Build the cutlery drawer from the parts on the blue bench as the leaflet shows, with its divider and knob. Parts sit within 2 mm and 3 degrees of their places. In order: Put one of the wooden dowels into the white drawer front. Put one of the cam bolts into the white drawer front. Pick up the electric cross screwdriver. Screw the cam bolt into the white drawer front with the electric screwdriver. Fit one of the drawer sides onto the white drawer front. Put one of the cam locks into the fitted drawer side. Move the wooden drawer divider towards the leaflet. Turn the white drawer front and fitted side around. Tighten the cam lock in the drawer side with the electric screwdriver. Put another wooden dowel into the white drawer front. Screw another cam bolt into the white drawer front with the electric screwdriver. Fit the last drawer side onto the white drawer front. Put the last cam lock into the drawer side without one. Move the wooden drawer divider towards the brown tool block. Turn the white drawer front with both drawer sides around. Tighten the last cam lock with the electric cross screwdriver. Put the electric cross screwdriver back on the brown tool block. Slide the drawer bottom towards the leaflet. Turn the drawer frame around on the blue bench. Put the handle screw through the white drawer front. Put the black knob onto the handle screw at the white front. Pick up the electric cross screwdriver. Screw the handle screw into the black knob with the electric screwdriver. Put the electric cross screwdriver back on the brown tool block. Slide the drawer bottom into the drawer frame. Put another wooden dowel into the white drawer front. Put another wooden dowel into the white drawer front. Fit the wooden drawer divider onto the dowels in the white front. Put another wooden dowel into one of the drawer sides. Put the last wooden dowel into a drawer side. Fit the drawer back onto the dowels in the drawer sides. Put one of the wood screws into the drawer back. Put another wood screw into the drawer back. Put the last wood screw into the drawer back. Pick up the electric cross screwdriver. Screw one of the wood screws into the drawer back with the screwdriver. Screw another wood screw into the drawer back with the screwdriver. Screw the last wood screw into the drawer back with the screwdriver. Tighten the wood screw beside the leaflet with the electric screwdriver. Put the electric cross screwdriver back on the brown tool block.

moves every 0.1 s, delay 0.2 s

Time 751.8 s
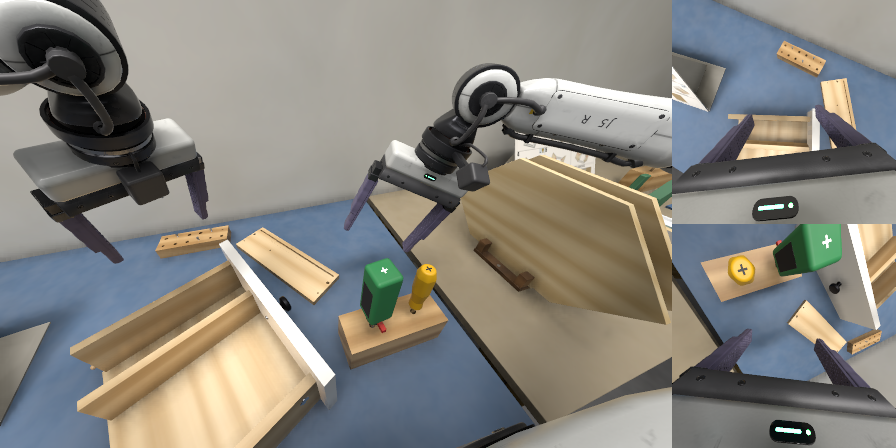C540 R517582331467594509406467505117e608528297 L430564317466590527562500579115e392511255

R478516505503484493500
R478516504503484493500
R478515504503484494500
R477515505502483494500
R477516505501483494500
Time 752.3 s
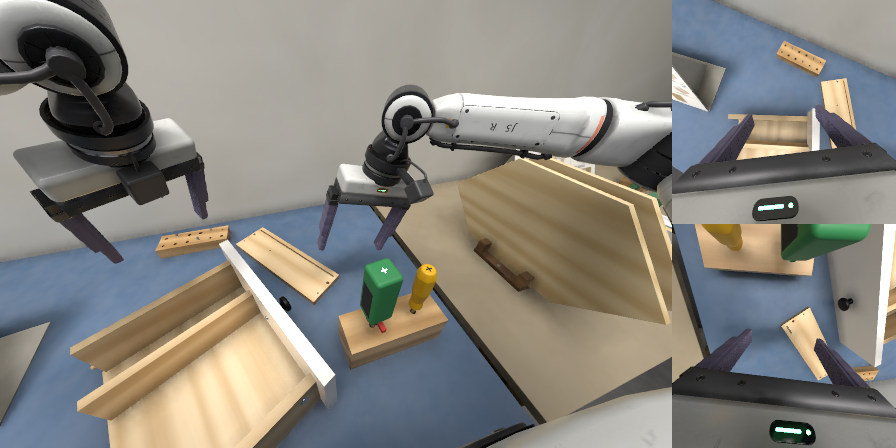C540 R504590333478598505406481473117e591526308 L430564317466590527562500579115e392511255

R477516504501484494500
R478515505502484494500
R478515505501483494500
R477515505500483494500
R477515504500483495500
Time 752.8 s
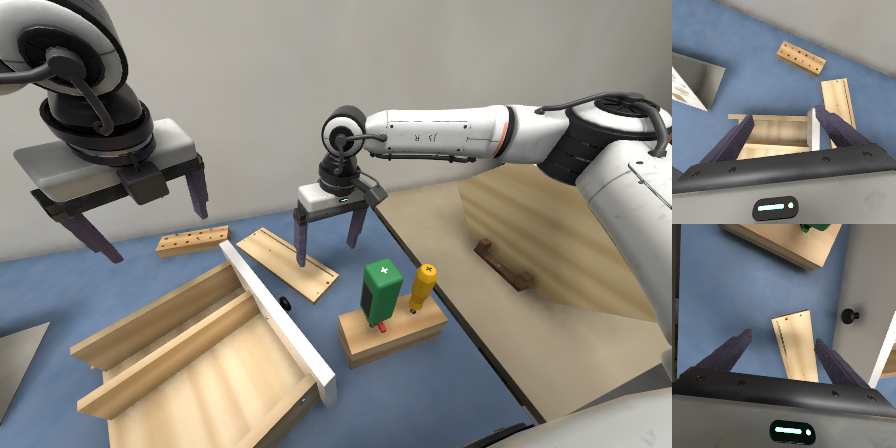C540 R492599336490599501418492444117e571528315 L430564317466590527562500579115e392511255

R478515504501483495500
R480514504500485495500
R483511504500488496500
R490506502500493498500
R497502501
